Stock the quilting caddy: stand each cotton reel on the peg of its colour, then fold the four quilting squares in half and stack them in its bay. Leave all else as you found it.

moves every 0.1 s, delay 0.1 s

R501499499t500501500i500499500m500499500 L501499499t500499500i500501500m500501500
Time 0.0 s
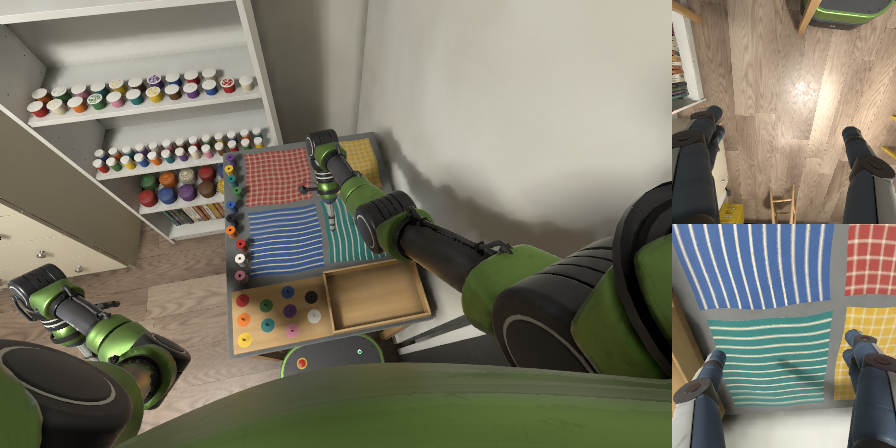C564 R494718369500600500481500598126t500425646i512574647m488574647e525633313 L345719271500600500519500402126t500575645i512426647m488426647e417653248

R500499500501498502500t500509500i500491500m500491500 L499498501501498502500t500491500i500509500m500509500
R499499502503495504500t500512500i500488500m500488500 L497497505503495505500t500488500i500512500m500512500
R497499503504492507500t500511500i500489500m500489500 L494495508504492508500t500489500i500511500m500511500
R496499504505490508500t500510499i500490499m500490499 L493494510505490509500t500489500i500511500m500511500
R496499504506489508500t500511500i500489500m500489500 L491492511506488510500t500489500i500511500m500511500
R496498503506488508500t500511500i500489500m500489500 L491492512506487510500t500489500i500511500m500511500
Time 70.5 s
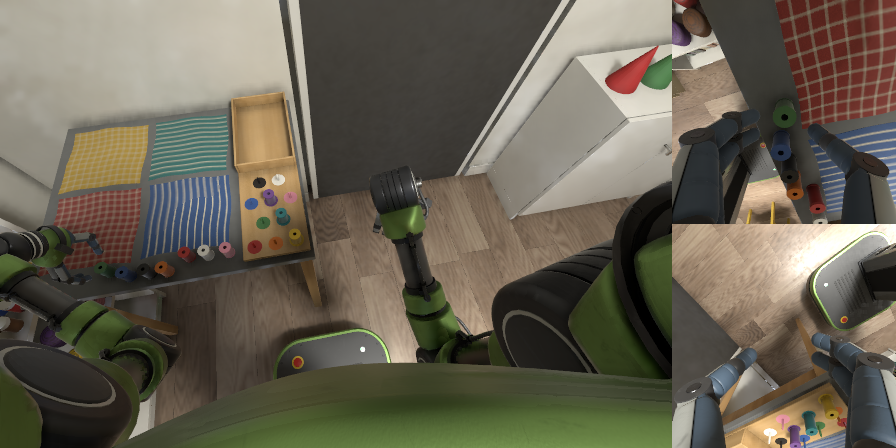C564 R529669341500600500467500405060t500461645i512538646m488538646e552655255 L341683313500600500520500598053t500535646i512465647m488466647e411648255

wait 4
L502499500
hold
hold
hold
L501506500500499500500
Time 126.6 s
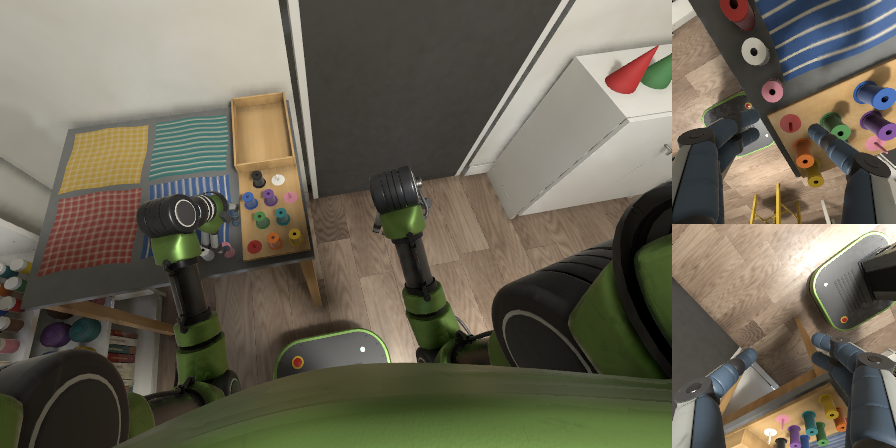C564 R529669341500600500467500405060t500461645i512538646m488538646e552655255 L427675330500600500532500595053t500535645i512466646m488465647e442655238

L440500490500493501500
L441501489500492501500
L443502489500492501500
L450508490500493501500
L459514492
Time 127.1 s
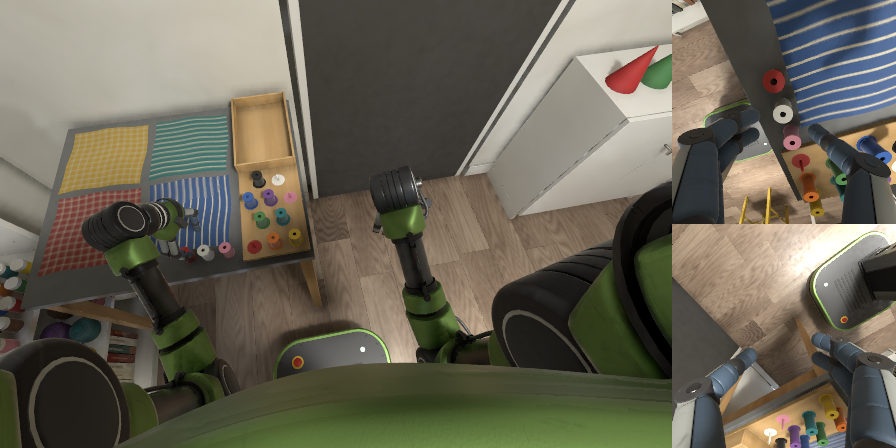C564 R529669341500600500467500405060t500461645i512538646m488538646e552655255 L401676326500600500521500598053t500535645i512466646m488465647e440655242

L474519495
L487519497
L496514499
hold
hold
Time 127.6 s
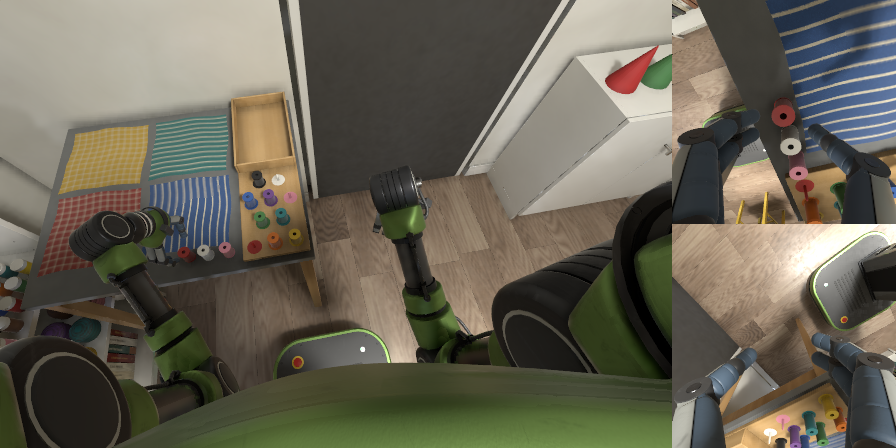C564 R529669341500600500467500405060t500461645i512538646m488538646e552655255 L394682324500600500520500598053t500535645i512466646m488465647e439655242

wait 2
L500499499
hold
L500503499
L500510498500500499500
L500516498
L500520498
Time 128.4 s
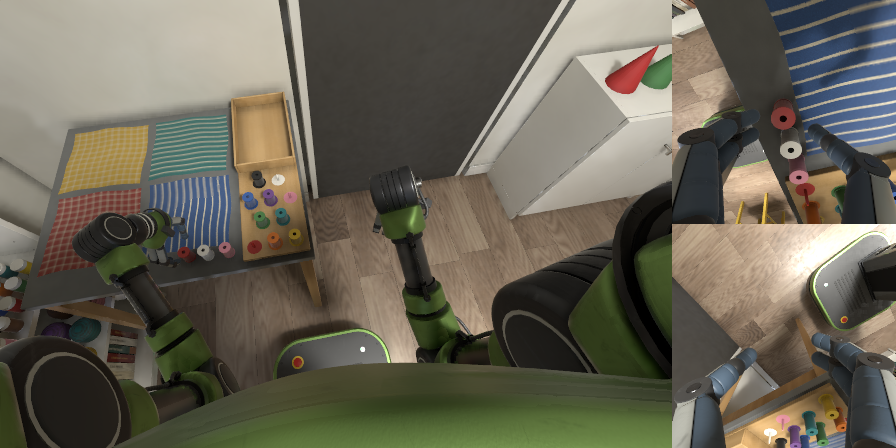C564 R529669341500600500467500405060t500461645i512538646m488538646e552655255 L394685324500600500520500598053t500535645i512466646m488465647e440655241

L500521499
L500522499
L500518499
hold
hold
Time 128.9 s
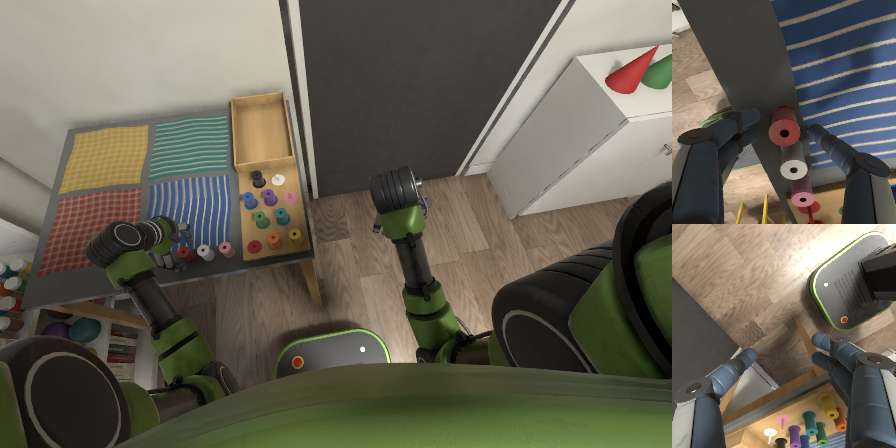C564 R529669341500600500467500405060t500461645i512538646m488538646e552655255 L394693324500600500520500598053t500535645i512466646m488465647e441655240

hold
Lt500496501i500505500m500505500
hold
Lt500495500i500505500m500505500
Lt500495500i500505500m500506500
Lt500495500i500505500m500506500
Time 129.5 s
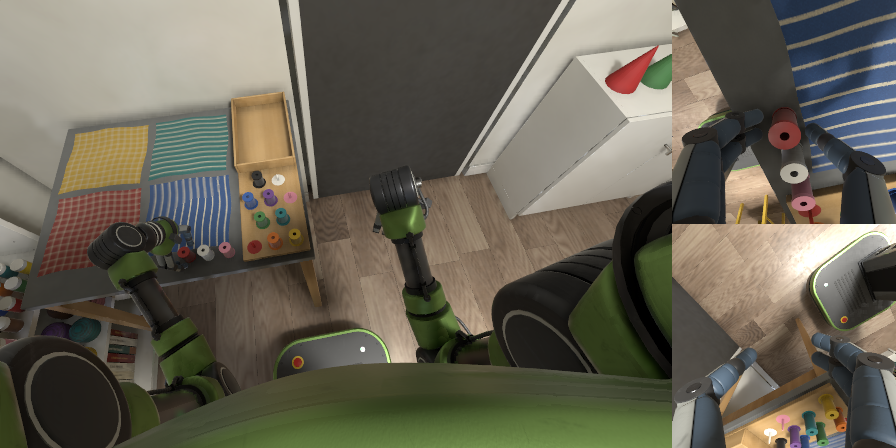C564 R529669341500600500467500405060t500461645i512538646m488538646e552655255 L394694324500600500520500598044t500531646i512470647m488470647e441655239

Lt500495500i500505500m500506500
Lt500495500i500505500m500506500
Lt500495500i500505500m500506500
Lt500495500i500505500m500506500
Lt500495500i500505500m500506500
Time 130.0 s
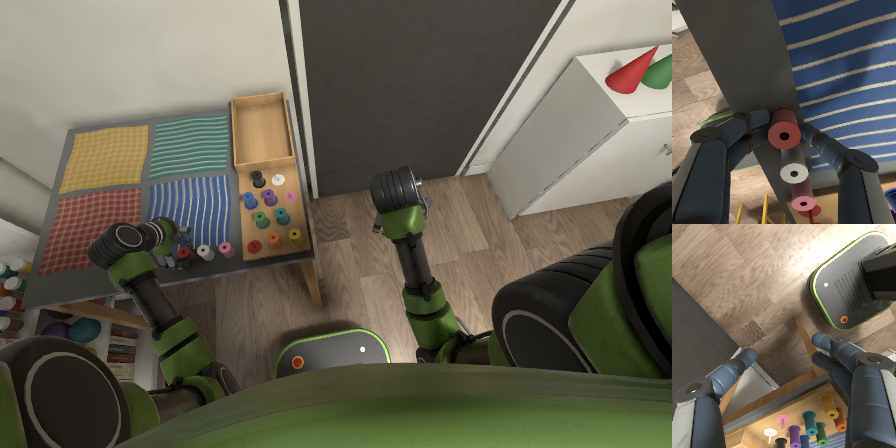C564 R529669341500600500467500405060t500461645i512538646m488538646e552655255 L394694324500600500520500598031t500525646i512476647m488478647e441655239

Lt500495500i500505500m500502500
Lt500499500i500501500
Lt500492497i500505498m500507497
Lt500485494i500511496m500513495
Lt500483493i500513496m500514495
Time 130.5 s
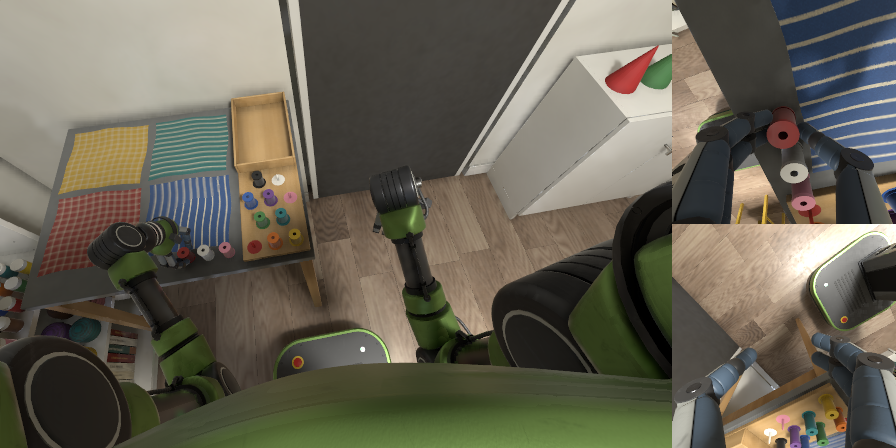C564 R529669341500600500467500405060t500461645i512538646m488538646e552655255 L394694324500600500520500598024t500521646i512480647m488481647e441655239

Lm500514495
Li500512496
hold
hold
L501493500
L501485500
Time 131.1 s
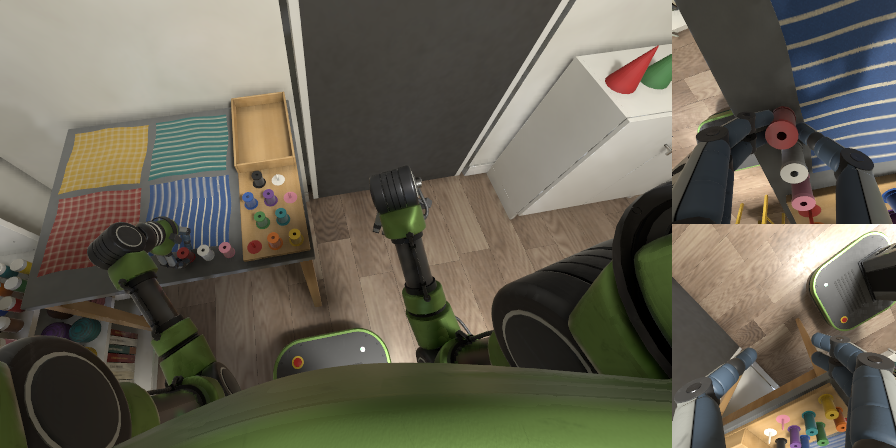C564 R529669341500600500467500405060t500461645i512538646m488538646e552655255 L394694324500600500520500598022t500520645i512480646m488481647e441655239

L501474500500499500500
L501464500
L505456500
L512454501
L528464503500502500500
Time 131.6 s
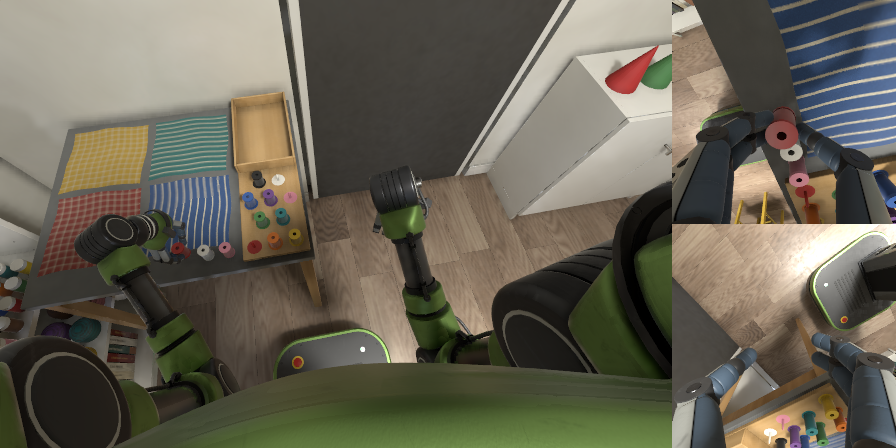C564 R529669341500600500467500405060t500461645i512538646m488538646e552655255 L394683324500600500519500598022t500520645i512480646m488481647e440655241

L542478505500504500500
L552490507500505500500
L556496507500505500500
L558499508500505500500
L558500508500505500500
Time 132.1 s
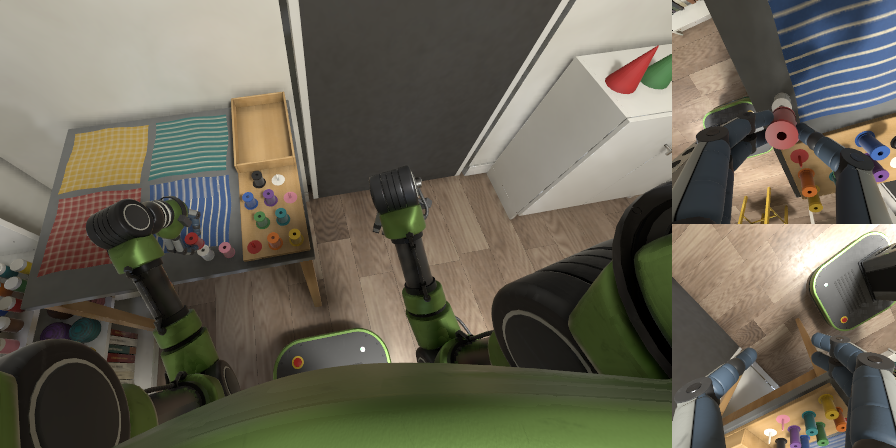C564 R529669341500600500467500405060t500461645i512538646m488538646e552655255 L410674327500600500523500597022t500520645i512480646m488481647e441655240

L558500508500506500500
L557500507500505499500
L552503506500505499500
L544508505500504499500
L529513503i500514495m500515495
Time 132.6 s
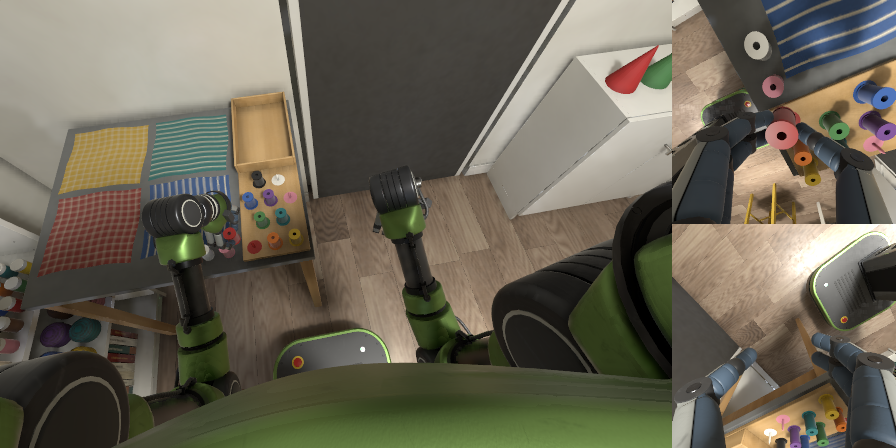C564 R529669341500600500467500405060t500461645i512538646m488538646e552655255 L433675331499600500530501595022t500520645i512480646m488481647e442655237

L515516501
L505513500
hold
L500502499501500500500
L500500499
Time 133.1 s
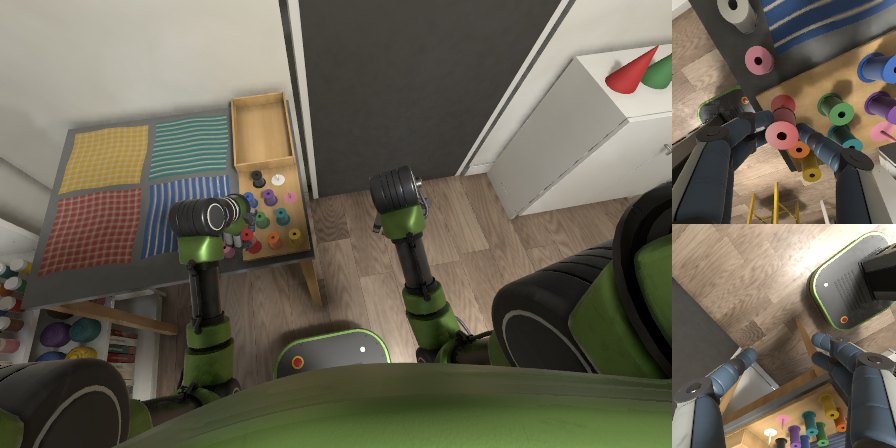C564 R529669341500600500467500405060t500461645i512538646m488538646e552655255 L440680332500600499532501595022t500520645i512481646m488481647e442655235

hold
hold
hold
L500501499
L500502499
L500504499
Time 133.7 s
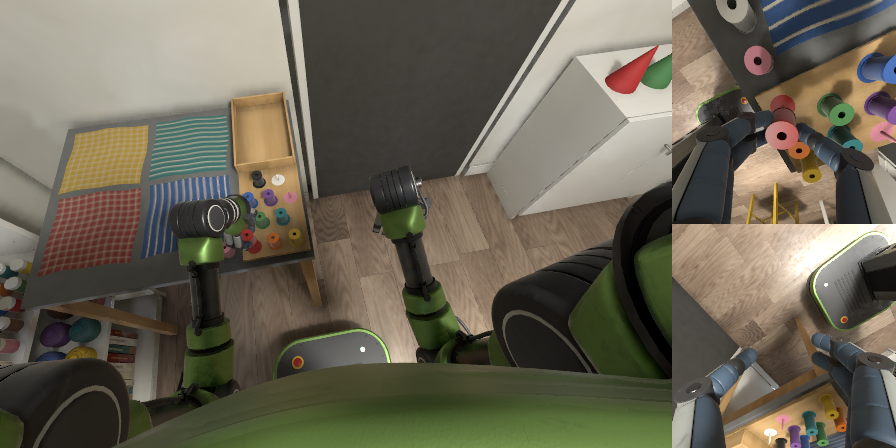C564 R529669341500600500467500405060t500461645i512538646m488538646e552655255 L440680332500600500532500595022t500520645i512481646m488481647e442655235

L500505499500501500500
L500506499
L500507499
L500507499
L500507499
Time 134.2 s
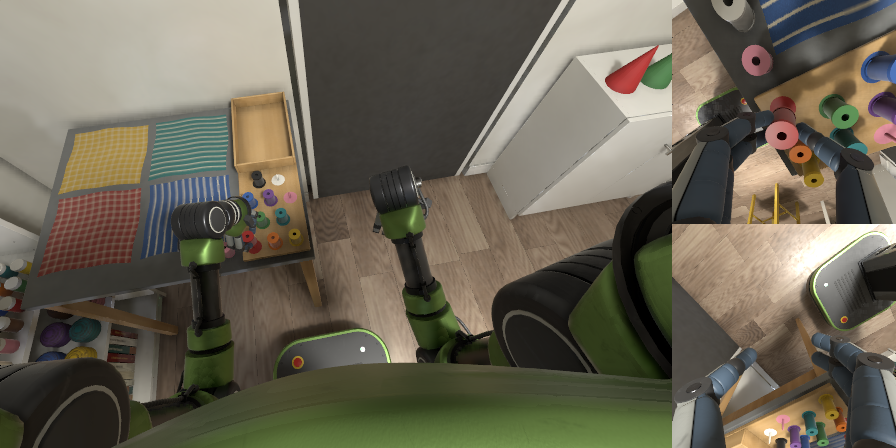C564 R529669341500600500467500405060t500461645i512538646m488538646e552655255 L440682332500600500533500594022t500520645i512481646m488481647e442655234

L500507499
L500508499
L500507499
L500507499
L501507499
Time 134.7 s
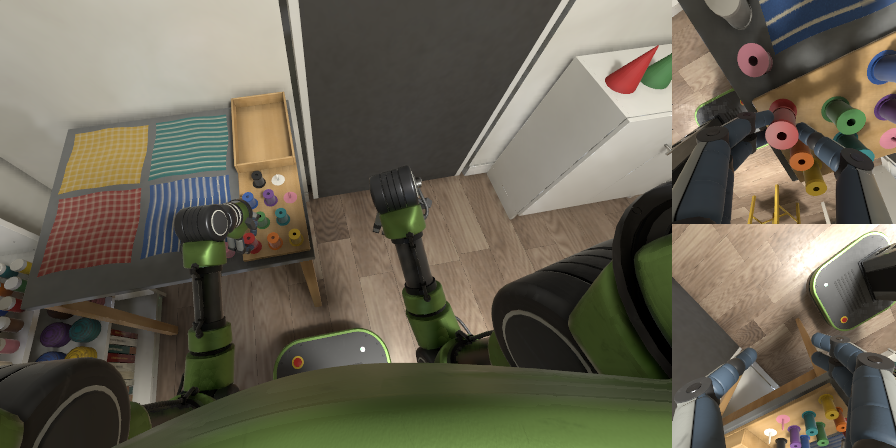C564 R529669341500600500467500405060t500461645i512538646m488538646e552655255 L440685332500600500533500594022t500520645i512481646m488481647e442655233

L501507499
L501507499
L500507499
L500507499
L500507499
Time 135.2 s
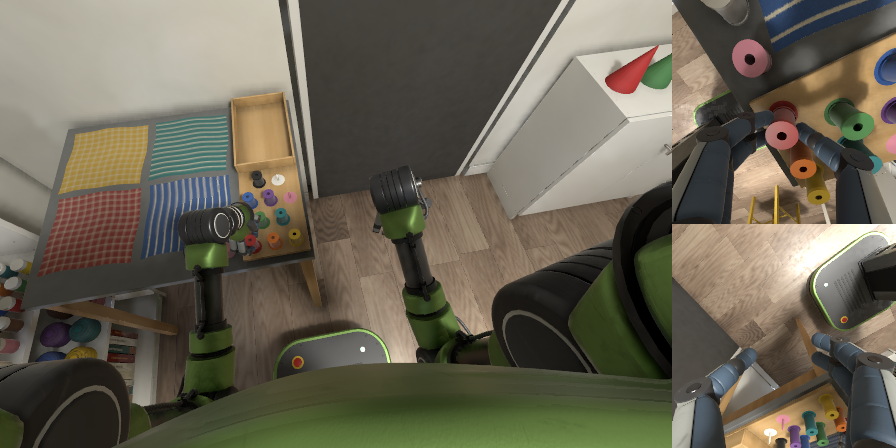C564 R529669341500600500467500405060t500461645i512538646m488538646e552655255 L440688331500600500533500594022t500520645i512481646m488481647e442655232

L500506500
L500506500
L500505500
Lt500483494i500515495m500517494
L500499499
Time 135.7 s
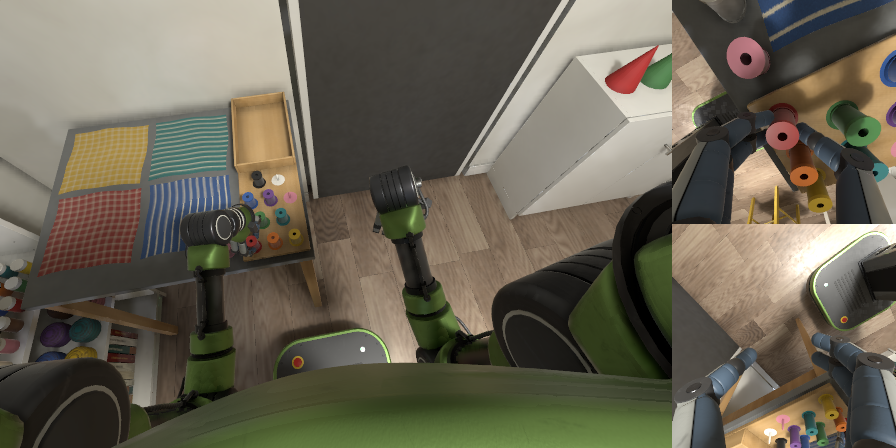C564 R529669341500600500467500405060t500461645i512538646m488538646e552655255 L440691332500600500533500594022t500520645i512481646m488482646e442655232

Lm500516494
hold
hold
hold
hold
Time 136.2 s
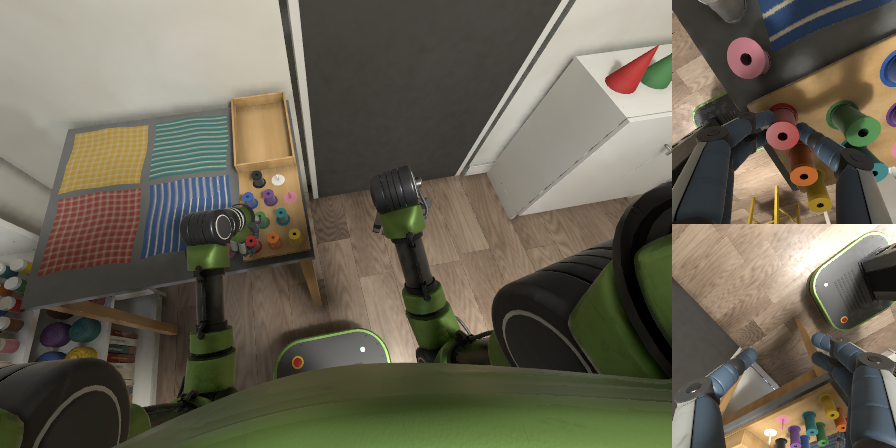C564 R529669341500600500467500405060t500461645i512538646m488538646e552655255 L440690332500600500533500594022t500520645i512481646m488482646e442655232

Lt500491497i500507497m500508497
Lt500499500i500501500m500501500
Lt500501500i500499500m500499500
Lt500503500i500497500m500497500
Lt500503500i500496500m500496500
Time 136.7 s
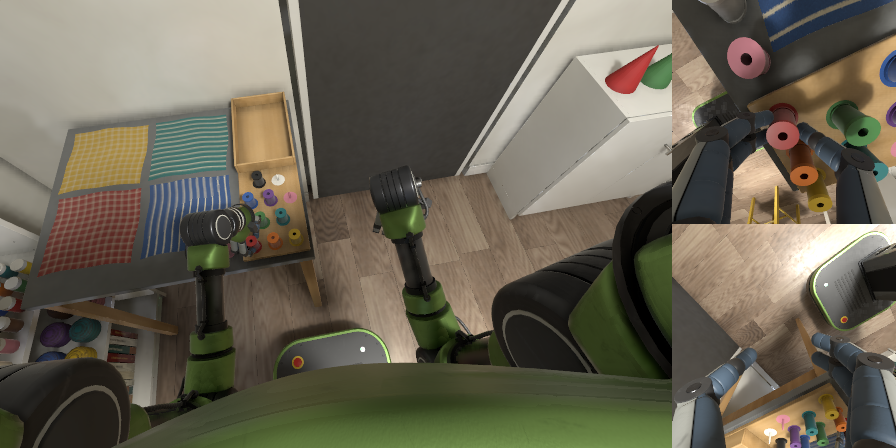C564 R529669341500600500467500405060t500461645i512538646m488538646e552655255 L440690332500600500533500594024t500522645i512480646m488481647e442655232

Lt500508500i500492500m500491500
Lt500512500i500487500m500486500
Lm500489500
Li500493500
hold
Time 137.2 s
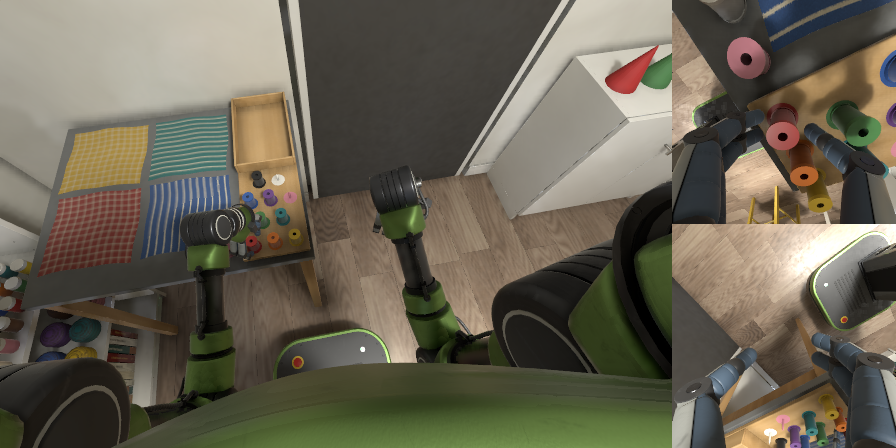C564 R529669341500600500467500405060t500461645i512538646m488538646e552655255 L440691332500600500533500594048t500533645i512468646m488468647e442655231

hold
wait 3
L500493499
L500485499
L500472499
L497464499
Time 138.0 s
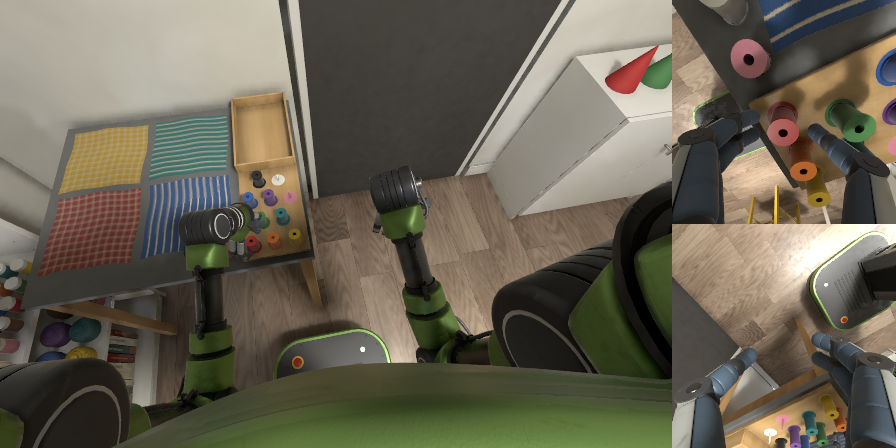C564 R529669341500600500467500405060t500461645i512538646m488538646e552655255 L440687331500600500533500594052t500535645i512466646m488466647e442655232

L485462497500498500500
L470467494500497500500
L455478491500496500500
L446489489500495500500
L441497488500494500500
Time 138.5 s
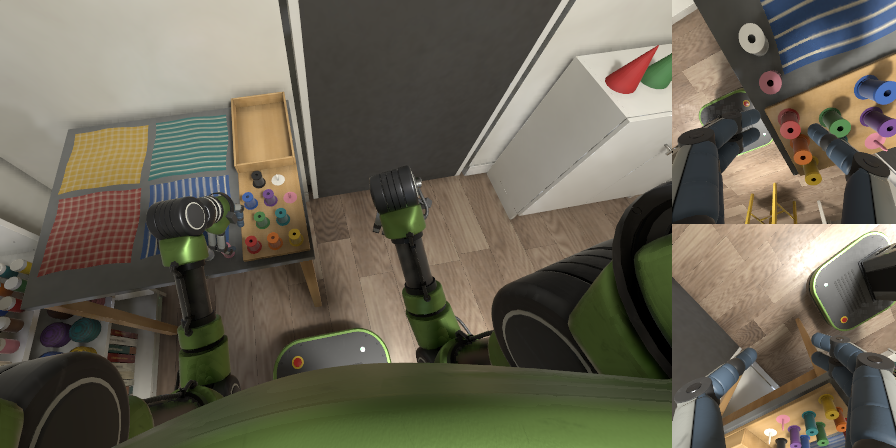C564 R529669341500600500467500405060t500461645i512538646m488538646e552655255 L430675330500600500530500595052t500535645i512466646m488466647e442655236

L441501489500494500500
L447508490500495500500
L457515492500496501500
L472519494
L486520496
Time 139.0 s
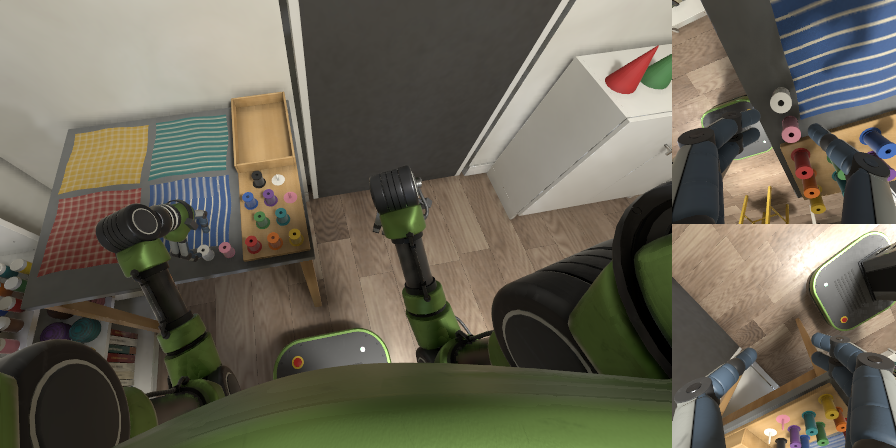C564 R529669341500600500467500405060t500461645i512538646m488538646e552655255 L409678326501600500523499597052t500535645i512466646m488466647e442655238

L495514498
hold
hold
L501501499
hold
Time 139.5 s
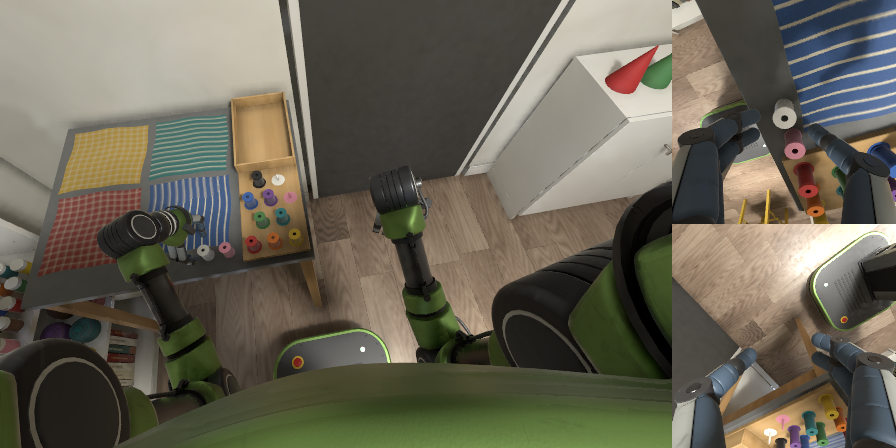C564 R529669341500600500467500405060t500461645i512538646m488538646e552655255 L406683326500600500523500597052t500535645i512466646m488466647e442655237

L501500499
hold
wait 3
L502506500
L502513500499500499500
L502520500
